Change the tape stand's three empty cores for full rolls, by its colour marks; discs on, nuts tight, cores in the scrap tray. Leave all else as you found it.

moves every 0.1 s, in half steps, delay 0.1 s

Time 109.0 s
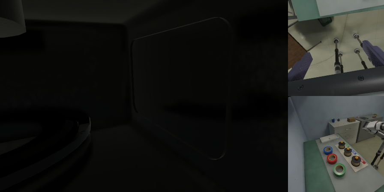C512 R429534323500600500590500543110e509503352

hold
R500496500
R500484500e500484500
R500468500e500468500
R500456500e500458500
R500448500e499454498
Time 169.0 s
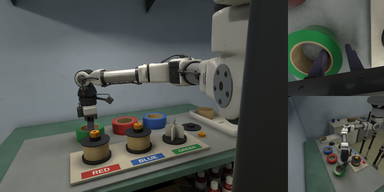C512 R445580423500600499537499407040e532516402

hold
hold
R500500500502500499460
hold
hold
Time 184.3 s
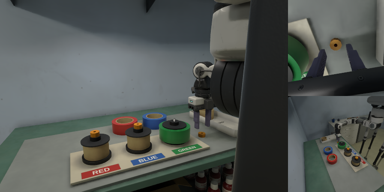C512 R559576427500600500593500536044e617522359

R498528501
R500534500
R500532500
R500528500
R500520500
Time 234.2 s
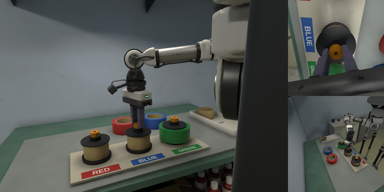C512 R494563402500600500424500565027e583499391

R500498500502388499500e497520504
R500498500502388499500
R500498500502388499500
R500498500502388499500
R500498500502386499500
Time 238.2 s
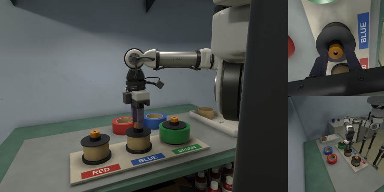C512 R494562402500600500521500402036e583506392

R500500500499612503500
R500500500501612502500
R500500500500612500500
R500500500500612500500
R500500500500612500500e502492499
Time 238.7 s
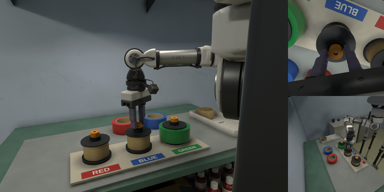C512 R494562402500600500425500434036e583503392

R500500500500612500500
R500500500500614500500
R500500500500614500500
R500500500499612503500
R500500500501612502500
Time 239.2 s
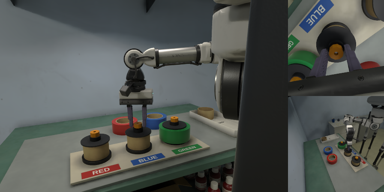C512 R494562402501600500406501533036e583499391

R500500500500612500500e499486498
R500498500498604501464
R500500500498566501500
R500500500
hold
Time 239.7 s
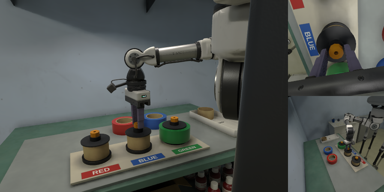C512 R494562402500600499460501592036e582496391

hold
hold
hold
hold
R500500500502454499500
R500500500502406499500
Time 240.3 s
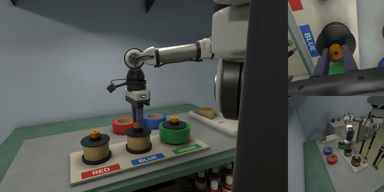C512 R494562402500600500448500585027e582497391

R500500500500388500500
R500500500500388500500e504522503
R500500500502388499500
R500500500502388499500
R500500500502388499500
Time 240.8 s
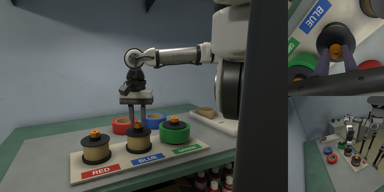C512 R494562402500600500400500497027e583501391

R500500500502388499500
R500500500502388499500e501516502
R500500500502388499500
R500500500502388499500
R500500500502386499500
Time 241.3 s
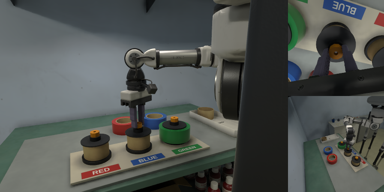C512 R494562402500600499453499412027e583505392

R500500500502386499500e501518502
R500500500502388499500
R499500498502388499500
R499500498503388501500
R499500498503388501500
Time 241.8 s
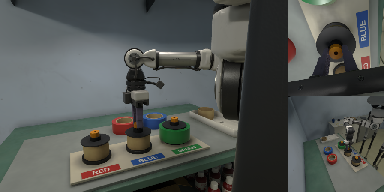C512 R494562402500600500554500416027e583509392

R499500498502388499500
R499500498500386500500
R499500498500386500500e504514500
R499500498500388500500
R499500498500388500500
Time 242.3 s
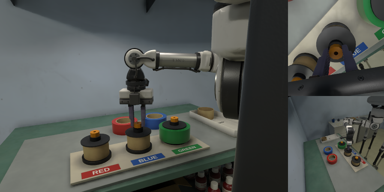C512 R494562403500600500600500506027e582511392

R499500498500388500500
R499500498500388500500e498514501
R499500498500388500500
R499500498502394499500
R499500498502434499500
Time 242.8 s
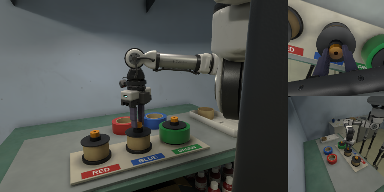C512 R494562402500600499546501589027e582513392

R499500498502476499500
hold
hold
R500500500500500500500
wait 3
R500500500500500500510
R500500500500500500509
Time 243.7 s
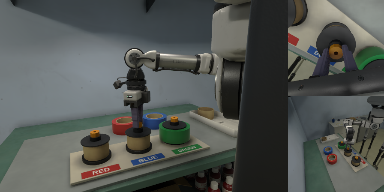C512 R494562402500600499536501593027e582513393

hold
hold
hold
hold
R500500500500504500500
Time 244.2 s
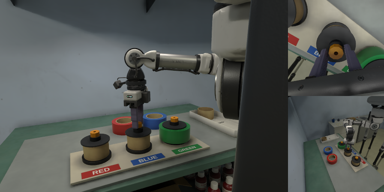C512 R494562402500600499536501593036e582513393

R500500500500540500500
R499500498500586500500
R499500498500610500500
R500500500500616500500
R500500500500616500500e500496500
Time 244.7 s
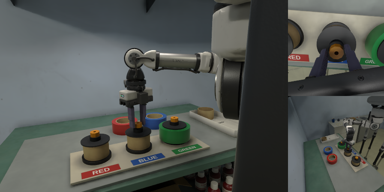C512 R493562402500600500590500544036e582511393

R500498500501616502500
R500498500501616502500
R500500500498616501500
R500502500498616501500e500494500
R500500500500616500500
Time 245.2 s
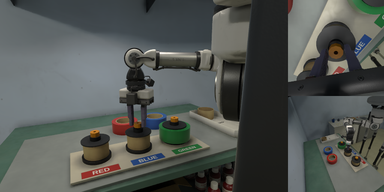C512 R494562402500600500580500440036e582509392

R502500499500616500500
R500500500501616502500e504494498
R500500500501616502500
R500500500500616500500
R500500500500616500500
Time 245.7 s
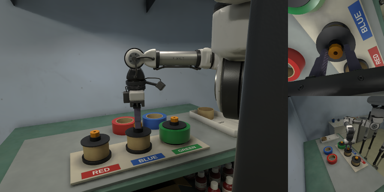C512 R494562402500600500484500401036e583506392

R500500500500616500500
R500500500501616502500e504494498
R500500500501612502464
R500500500498576501500
R500500500498530501500
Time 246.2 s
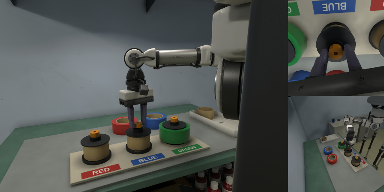C512 R494562402500600500409500458036e583503392

R500500500500506500500
hold
hold
R500500500500496500500
R500500500500460500500
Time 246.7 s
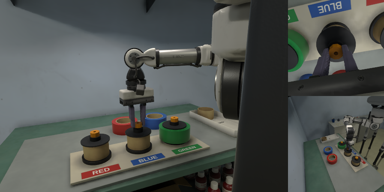C512 R494562402500600500409500459027e583503392

R500500500502414499500
R500498500502390499500
R500498500502384499500
R500498500502384499500
R499498498502384499500
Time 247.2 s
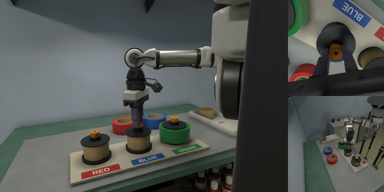C512 R494562402500600500481500402027e583506392

R499498498502384499500e501518502
R499498498502382499500
R499496498502382499500
R499496498502384499500
R499496498502384499500
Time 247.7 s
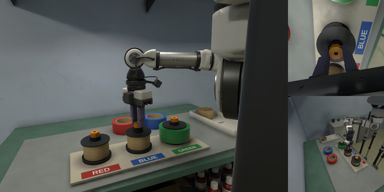C512 R494562403500600500578500438027e583509392

R499496498502382499500
R499496498502382499500
R499496498500384500500e496514502
R499494498500384500500
R499494498502384499500
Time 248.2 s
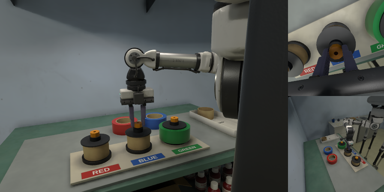C512 R494562403500600500591500541027e582512392

R499494498502384499500
R501494497502386499500
R502496499502422499500
R500500500500468500500
hold
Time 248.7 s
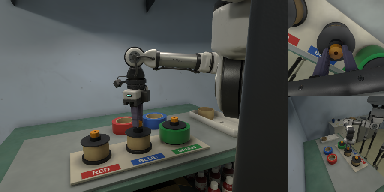C512 R494561402500600500535500594027e582512392

hold
R500482500
R495468503500508500500
R473472518500544500500
R453488536498582501500e453492522
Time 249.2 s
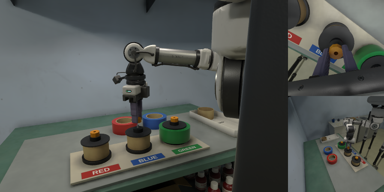C512 R491556404500600500547500588027e580509394

R441520546498598501500
R437548548500602500500
R435560549501604502500
R437564548501602502500
R442570544501602502500
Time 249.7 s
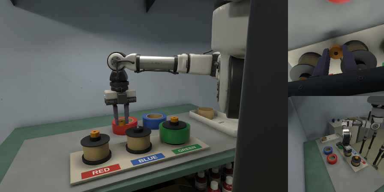C512 R475568417500600499599500513027e563513400

R450574537501600502500
R466568526503582501500
R484556513503558501500e480538501
R496540505501530502500e493532499
R498524501e497518499
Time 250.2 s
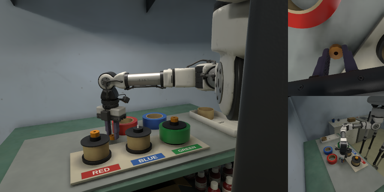C512 R467584423500600500587500450027e554522401

R500510500500502500500e502506499
R502504499500500500517
hold
hold
hold
hold
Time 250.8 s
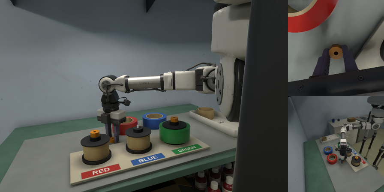C512 R467585423500600500586500450031e554523401

hold
hold
hold
R500476500
R500448500500504500500
R503426496500518500500
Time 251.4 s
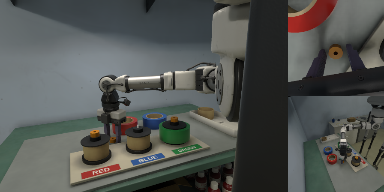C512 R467582423500600500586500449044e554520401

R511414490500530500506
R529422478500536500500
R549436464500540500500
R564452454498540501500
R570464448497538499500
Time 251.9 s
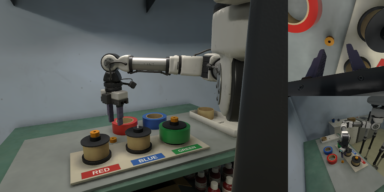C512 R475562417500600501567501426050e565511399

R573472444497538499500
R571476445499538498500
R557494457500532500500
R539510471498522501500
R519512485497512499500
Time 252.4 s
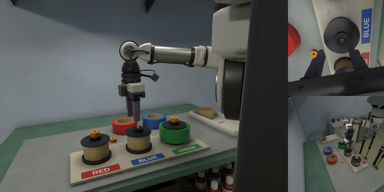C512 R492557404499600501539501408050e582509393

hold
hold
R500500500
R500502500
R500512500
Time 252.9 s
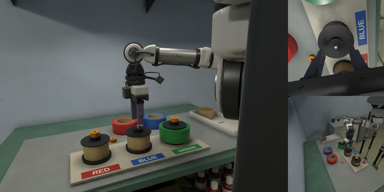C512 R494558402500600500536500407050e582509393

R500524500
R503530501
R503530501
R500524500
R499520498
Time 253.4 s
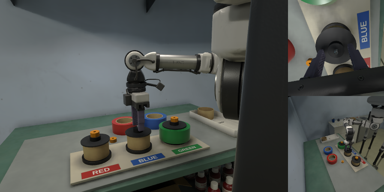C512 R494565402500600500536500407050e583512392

R500512500
hold
hold
R500500500500500500460
R500500500500500500460
R500500500500500500460
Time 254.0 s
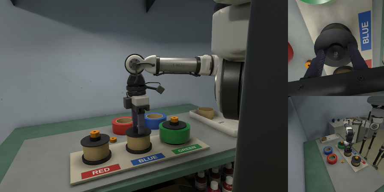C512 R494567402500600500536500407049e583513392

R499500498500500500460
R499500498500500500464
hold
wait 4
R500482500e501502502
R500462500
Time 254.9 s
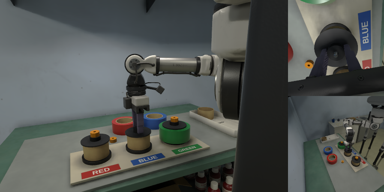C512 R494566402500600500536500407035e583513392

R498436501
R493418504
R468434512
R440468524
R424508532
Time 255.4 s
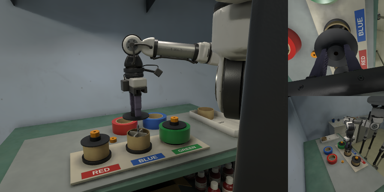C512 R489550404500600500536500407035e575505396

R421534534
R420546532
R420548532
R418548533
R419548535503498501500
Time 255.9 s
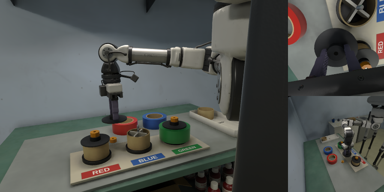C512 R468560413501600499536499407035e553508402

R421548534
R421550534
R424556532501500502500
R435562527
R457562518
